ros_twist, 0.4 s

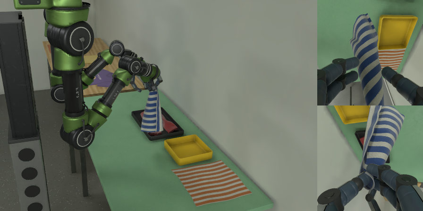R 463 0 419, 34 53 -78, -94 15 -31, 0, tips 0 -5 146, 12 3 148, -12 4 147. L 454 118 369, 20 -34 -92, 98 0 21, 33, tips 0 26 145, 12 -24 147, -12 -25 147. Base. Camera -41 -1378 1014, 33 84 -43, 94 -35 3

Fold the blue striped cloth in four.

right_twist: {linear: {x: 0.000, y: 0.000, z: 0.000}, angular: {x: 0.00, y: 0.00, z: 0.00}}
right_gripper: {position: 0.000}
right_thumb: {thumb_x: 0.000, thumb_y: 0.000, thumb_z: 0.000}
right_index: {index_x: 0.000, index_y: 0.000, index_z: 0.000}
right_middle: {middle_x: 0.000, middle_y: 0.000, middle_z: 0.000}
left_twist: {linear: {x: 0.000, y: 0.000, z: 0.000}, angular: {x: 0.00, y: 0.00, z: 0.00}}
left_gripper: {position: 0.034}
left_thumb: {thumb_x: 0.000, thumb_y: 0.000, thumb_z: 0.000}
left_index: {index_x: 0.000, index_y: 0.000, index_z: 0.000}
left_middle: {middle_x: 0.000, middle_y: 0.000, middle_z: 0.000}
cmd_vel: {linear: {x: 0.000, y: 0.000}, angular: {z: 0.000}}
